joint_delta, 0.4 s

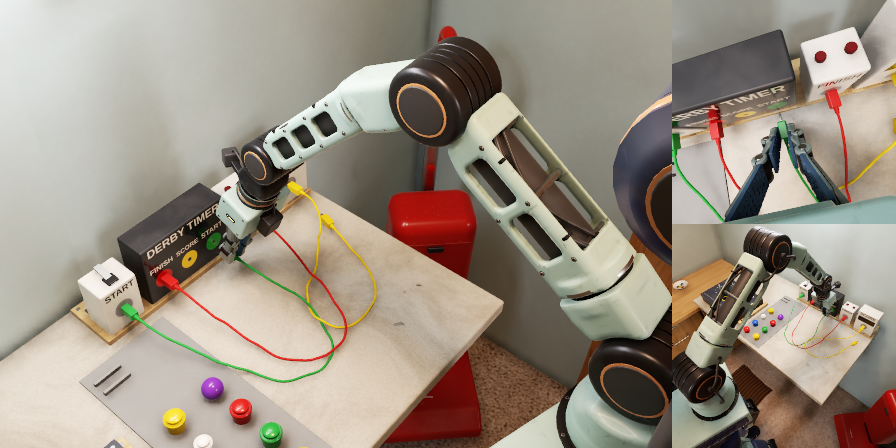R joints -17 48 -1 88 3 22 -2, 667 196 71, 36 12 -93, 28 -96 -2, 13. Torso joints 420. Base. Camera -201 558 1035, 60 -39 -70, -55 -84 0

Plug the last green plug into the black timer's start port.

R494518493452497536506487 B500500500
